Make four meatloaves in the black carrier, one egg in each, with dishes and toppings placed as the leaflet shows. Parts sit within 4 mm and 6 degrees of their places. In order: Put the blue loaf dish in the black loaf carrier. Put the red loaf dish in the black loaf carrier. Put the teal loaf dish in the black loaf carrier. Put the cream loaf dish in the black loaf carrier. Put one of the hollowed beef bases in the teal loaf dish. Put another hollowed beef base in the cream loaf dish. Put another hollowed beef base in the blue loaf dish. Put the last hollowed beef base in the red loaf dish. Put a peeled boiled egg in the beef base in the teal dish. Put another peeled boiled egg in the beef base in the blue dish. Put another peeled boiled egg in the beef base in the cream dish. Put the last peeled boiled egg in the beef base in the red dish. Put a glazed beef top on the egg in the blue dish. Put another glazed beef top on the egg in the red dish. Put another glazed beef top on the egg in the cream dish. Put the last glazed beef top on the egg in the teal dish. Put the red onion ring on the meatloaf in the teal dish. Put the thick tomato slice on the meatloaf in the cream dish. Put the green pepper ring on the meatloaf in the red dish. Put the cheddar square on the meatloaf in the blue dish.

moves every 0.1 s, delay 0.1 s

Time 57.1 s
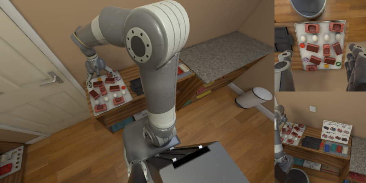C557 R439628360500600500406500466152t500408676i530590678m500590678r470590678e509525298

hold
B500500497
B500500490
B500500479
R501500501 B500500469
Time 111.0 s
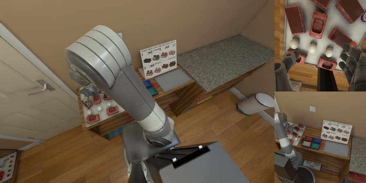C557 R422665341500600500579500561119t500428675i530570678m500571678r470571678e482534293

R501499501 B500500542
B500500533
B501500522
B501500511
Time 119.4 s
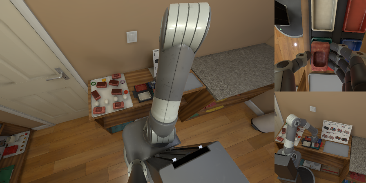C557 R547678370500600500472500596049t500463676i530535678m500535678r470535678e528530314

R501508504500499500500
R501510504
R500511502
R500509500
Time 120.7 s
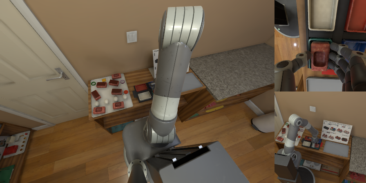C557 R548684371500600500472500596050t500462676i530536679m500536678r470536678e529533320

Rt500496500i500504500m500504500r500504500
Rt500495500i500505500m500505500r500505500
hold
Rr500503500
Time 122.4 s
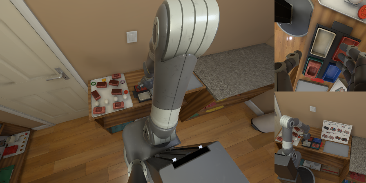C557 R519672361501600500443500583105t500435676i530563679m500563678r470563678e522525300

R452497483499485501500
R452498483499485501500
R452498483499485501500
R452499483500485500500
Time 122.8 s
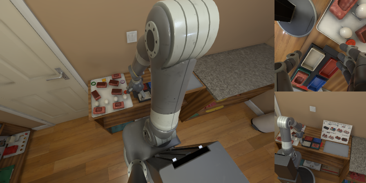C557 R497671353500600500426500567105t500434676i530563679m500563678r470563678e518524296

R451500484500485500500
R451500484499485501500
R451500483499485501500
R452501483500485501500
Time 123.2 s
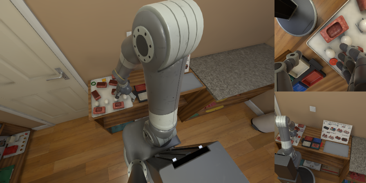C557 R475670346501600500412501548105t500434676i530563679m500563678r470563678e512524296

R452502483500484501500
R452503483500484501500
R451503484500485501500
R452504483499485501500
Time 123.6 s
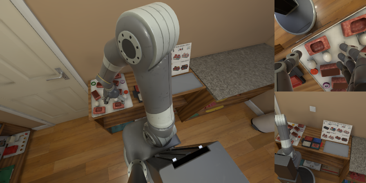C557 R456671340501600500404501528105t500434676i530563679m500563678r470563678e504527299

R453506483499485501500
R455507485500486501500
R459508486500488501500
R467509488500490501500
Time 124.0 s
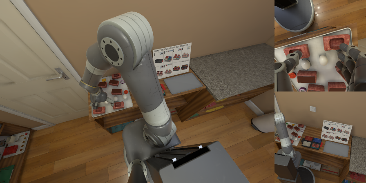C557 R432674332501600500400501502105t500434676i530563679m500563678r470563678e493532304

R474510491500492501500
R484510494500494501500
R492509497
R496505499500499501500
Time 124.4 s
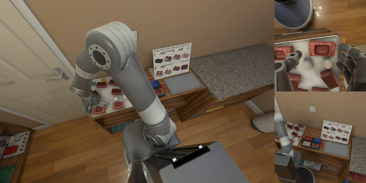C557 R420678327501600500401501489105t500434676i530563679m500563678r470563678e484537306

hold
hold
hold
hold
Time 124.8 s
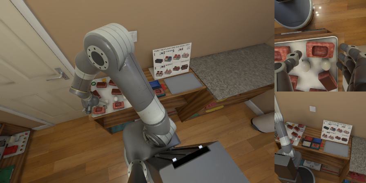C557 R419679327500600500401500488105t500434676i530563679m500563678r470563678e483538307

R501504501t500499500i500502500m500501500r500501500
R501510501
R501514500
R500515500m500501500r500501500
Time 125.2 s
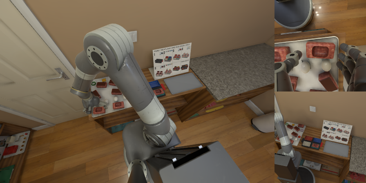C557 R419682327500600500401500488105t500434676i530564679m500563678r470563678e482539308

R500511500
R500506500
R501503500
hold
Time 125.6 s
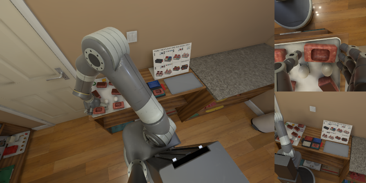C557 R419687327500600500401500488107t500434676i530564679m500564678r470564678e479541309

R500500500
hold
Rt500505500i500497500m500497500r500496500
Rm500496500r500495500
Rt500505500
Ri500496500m500496500r500495500
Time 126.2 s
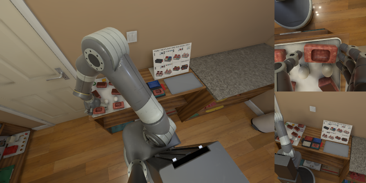C557 R419687327500600500401500488102t500437676i530563679m500562678r470561678e479541309

Rm500496500r500495500
Rt500502500i500496500m500496500r500495500
Rt500503500i500496500m500496500r500495500
Rt500499500i500496500m500496500r500501500
Ri500496500m500501500r500501500
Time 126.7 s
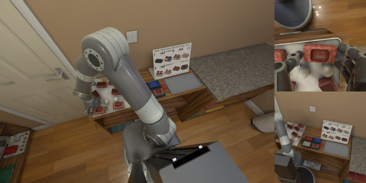C557 R419687327500600500401500488095t500439676i530557679m500557678r470556678e479541309

Ri500496500m500501500
Rt500502500i500501500m500500499
Rt500506500i500499500m500497500r500498500
Rt500510500i500497500m500495500r500496500
Rt500512500i500495499m500494500r500494500
R500499500t500510500i500494500
R500494500t500510500i500493500m500493500r500494500
R501489500t500510500r500494500
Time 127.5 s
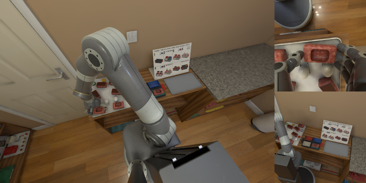C557 R419687327500600500401500488091t500441676i530555678m500556678r470555678e479541309

R505483501t500511500m500493500r500494500
R511479504m500494500
R521479508500499500500
R532482511500498500500
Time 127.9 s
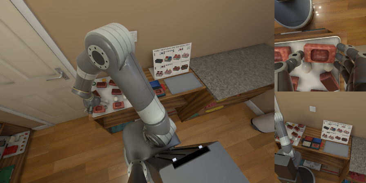C557 R422680328500600500401500488090t500441676i530554678m500554678r470554678e485537307

R539485514500498500500
R544488516500498499500
R546490517500498499500
R546492517500498499500
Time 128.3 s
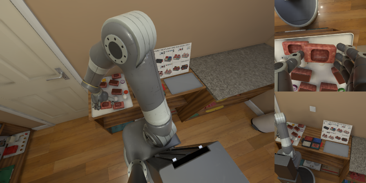C557 R438673334499600500401499485089t500442676i530554678m500554678r470554678e498530304

R547494516500498499500
R547496516500498499500
R547497517500498499500
R547498517500498499500
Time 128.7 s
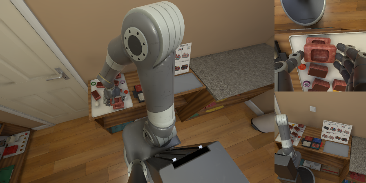C557 R459670341499600500402499481089t500442676i530554678m500554678r470554678e509526300

R547499517500498499500
R547500517500497499500
R547501517
R547502516500498500500
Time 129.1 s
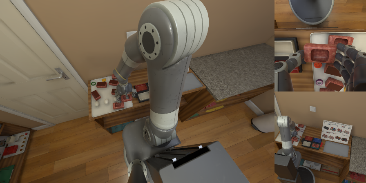C557 R480670349500600500403500477089t500442676i530554678m500554678r470554678e516524297

R547503517500497500500
R546505516500498499500
R543507515500498499500
R538508513
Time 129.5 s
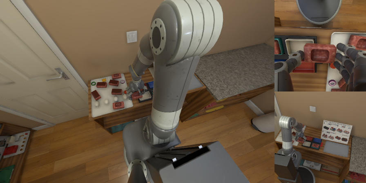C557 R501672356499600500403499474089t500442676i530554678m500554678r470554678e522524299

R530509511501499499500
R523510509501499499500
R515510505
R508509503
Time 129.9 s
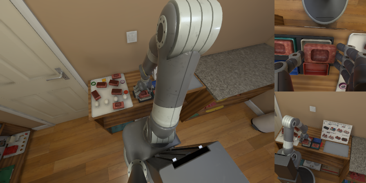C557 R515676361499600500404499472089t500442676i530554678m500554678r470554678e525526305

R503505501
hold
hold
R500503500
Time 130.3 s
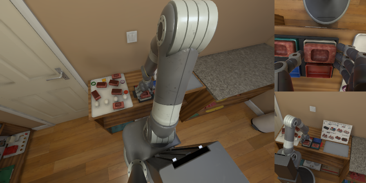C557 R518679361500600500404500472089t500442676i530554678m500554678r470554678e526527308

R500507501
R500510501e495504511
R500511500e495505511
R499508500
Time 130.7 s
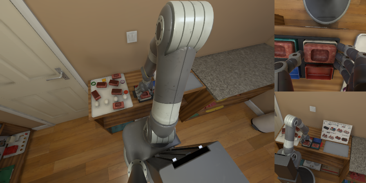C557 R518681362500600500404500472089t500442676i530554678m500554678r470554678e525528311

R500505500
hold
R500500500
hold
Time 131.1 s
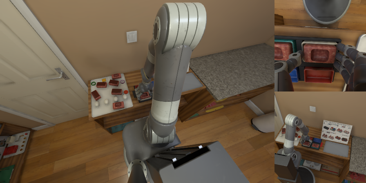C557 R518684362500600500404500472089t500442676i530554678m500554678r470554678e524529313

hold
R500500500t500505500i500497500m500497500r500497500
Rt500501500i500499500m500499500r500499500
Rt500498500i500502500m500502500r500502500
Rt500497500i500503500m500503500r500503500
Rt500497500i500504500m500504500r500504500
Rt500494500i500507500m500508500r500508500
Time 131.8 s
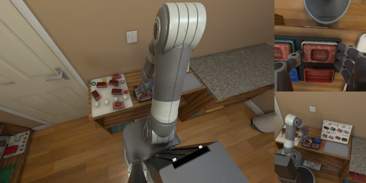C557 R518685362500600500404500472094t500439676i530556678m500557678r470556678e524529314

Rm500507500
R500499500t500497500
R500493500
R499487500
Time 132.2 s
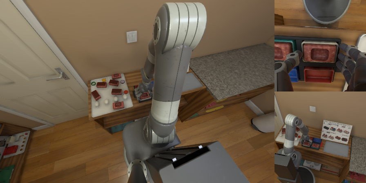C557 R518684362500600500404500472105t500435676i530562679m500563678r470563678e524529313

R493481497
R485478494
R474480489499501500500
R464484485499502500500
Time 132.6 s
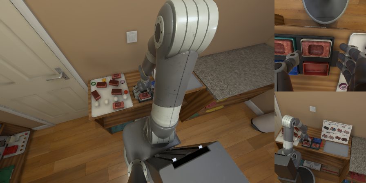C557 R513675360500600501404500472105t500435676i530563678m500564678r470563678e524526305

R457489483500503500500
R454492481500503500500
R454495481499502500500
R454498481499502500500
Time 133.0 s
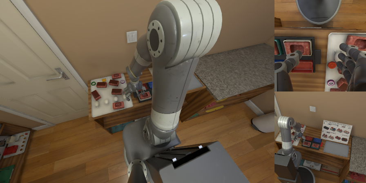C557 R494670352500600501403501476106t500435676i530563678m500564678r470563678e520524297

R453502481500502501500
R453504481500502501500
R457507482499502501500
R461510485499502501500
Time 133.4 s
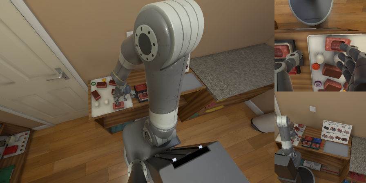C557 R473671344501600500402501480106t500435676i530563678m500564678r470563678e514524297

R469512488500502501500
R477513490
R486513494
R493511498
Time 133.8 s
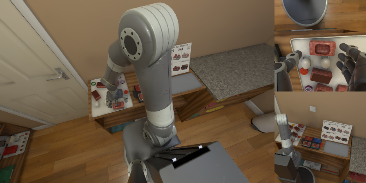C557 R460677339501600500402501482106t500435676i530563678m500564678r470563678e506527302

R498506500
hold
hold
R500500500
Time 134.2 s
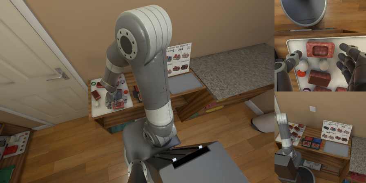C557 R459679338500600500402500482106t500435676i530563678m500564678r470563678e503529305

R500501500t500499500i500502500r500501500
R500505500
R500509501
R500513501
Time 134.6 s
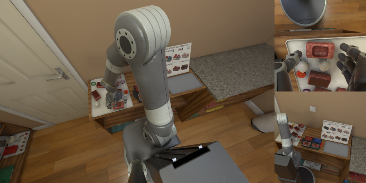C557 R459681338500600500402500482106t500435676i530564679m500564678r470564678e503529305

R500515500
R500511499
R500507499
hold
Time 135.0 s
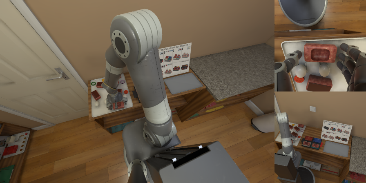C557 R459686338500600500402500482106t500434676i530564679m500564678r470564678e500532309

R501501500500501500500
hold
hold
Rt500504500i500497500m500496500r500497500
Rt500505500i500496500m500495500r500496500
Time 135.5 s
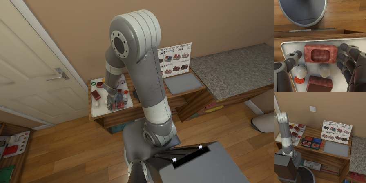C557 R459687338500600500402500482106t500434676i530564679m500564678r470564678e499532310

hold
Ri500496500m500495500r500496500
Ri500496500m500495500r500496500
Rt500502500i500496500m500495500r500496500
Rt500503500i500496500m500501500r500496500
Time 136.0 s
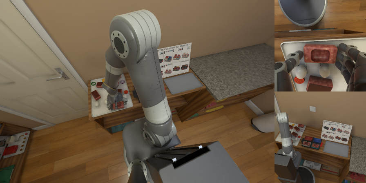C557 R459687338500600500402500482096t500438676i530559678m500558678r470559678e499532310

Rt500499500i500496500r500495500
Ri500496500
Rt500501500i500501500m500499500r500501500
Rt500506500i500500499m500497500r500500499
Rt500511500i500498500m500495500r500498500
R500499500t500511500i500495500m500495500r500495500
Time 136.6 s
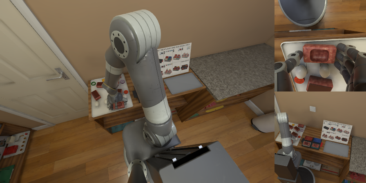C557 R459687338500600500402500482096t500438676i530556678m500557678r470556678e499532310

R500494500m500495500r500494500
R501488501t500509500i500493500m500493500r500492500
R505482504t500510500
R511478508500499500500i500493500
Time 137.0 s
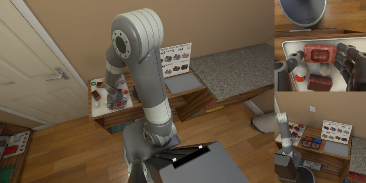C557 R459684339500600500402500482091t500441676i530555678m500556678r470555678e501531308

R521479514
R530482520500499500500
R537485526
R542487530500498500500
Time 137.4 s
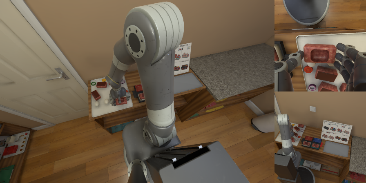C557 R468675345500600500402500481090t500441676i530554678m500555678r470554678e510527303

R544490531
R544493531500499499500
R544495531500498499500
R544496531
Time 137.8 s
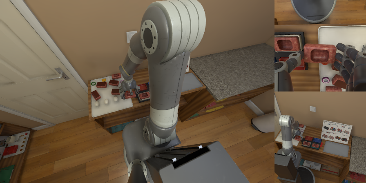C557 R487671358499600500402499479090t500441676i530554678m500554678r470554678e517526303

R545498531500499499500
R545499532500498499500
R544500531
R544501531501499499500
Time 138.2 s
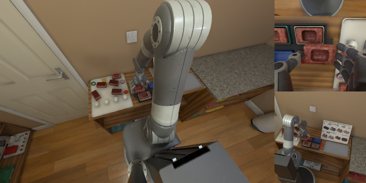C557 R507670372499600499403499476090t500441676i530554678m500554678r470554678e523527308

R544503530501498499500
R543505530
R540507528500499500500
R536508525
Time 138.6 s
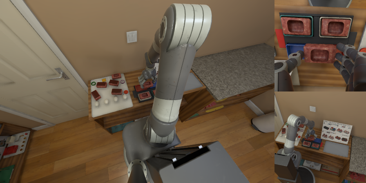C557 R527671386500600500404500473090t500441676i530554678m500554678r470554678e530531317

R529509521501499499500
R522510516501499499500
R514511510
R508510505
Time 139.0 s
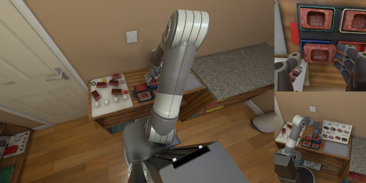C557 R541676395500600499404500472090t500441676i530554678m500554678r470554678e536536326

R503506501
hold
R500499500
hold
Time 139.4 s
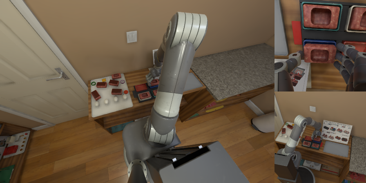C557 R543679396500600500404500472090t500441676i530554678m500554678r470554678e537538328

hold
hold
R500503499
R500507499
R500510500
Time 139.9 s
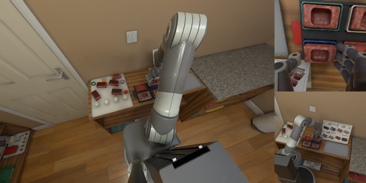C557 R543680396500600500404500472090t500441676i530554678m500554678r470554678e537538329

R500511500
R500509500
R500505500
R500502499
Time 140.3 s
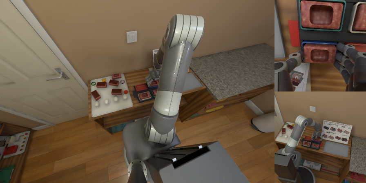C557 R543684396500600500404500472090t500441676i530554678m500554678r470554678e538540331

hold
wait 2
Rt500505500i500498500m500498500r500497500
R500500500500499500500t500501500i500499500m500499500r500499500
Rt500498500i500502500m500502500r500502500
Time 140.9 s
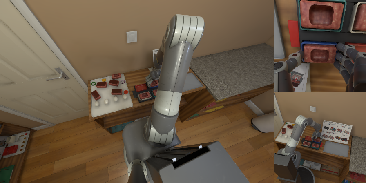C557 R543685396500600500404500472090t500441676i530554678m500554678r470554678e538541332

Rt500497500i500503500m500503500r500503500
Rt500496500i500504500m500504500r500504500
Rt500492500i500510500m500509500r500509500
Rt500491500i500511500m500510500r500510500
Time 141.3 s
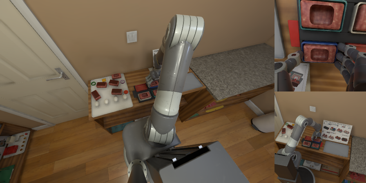C557 R543685396500600500404500471097t500438676i530557678m500558678r470558678e538541332

R500499500t500494500
R500493500502501501500
R498486500504501501500
R490482500504500501500
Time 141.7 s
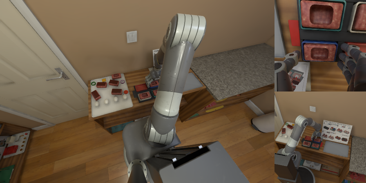C557 R543683396499600502404500472112t500431676i530567678m500567678r470566678e538540330

R480481503504500502500
R468484506504499502500
R459487507504499501500
R453489509
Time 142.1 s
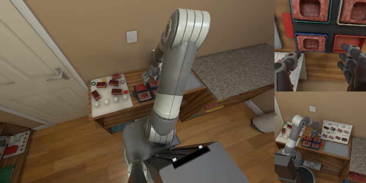C557 R532675398497600508404500471112t500431676i530567678m500567678r470566678e535535324

R450491510501499500500
R449494510e476502504
R449496509
R449496510
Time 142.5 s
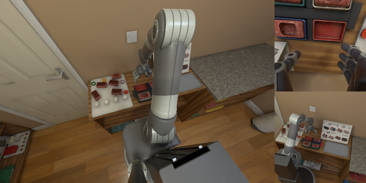C557 R509671403497599510404500470112t500431676i530567678m500567678r470566678e525535324

R449498510500499501500
R449499510
R449499510500499500500
R449500510
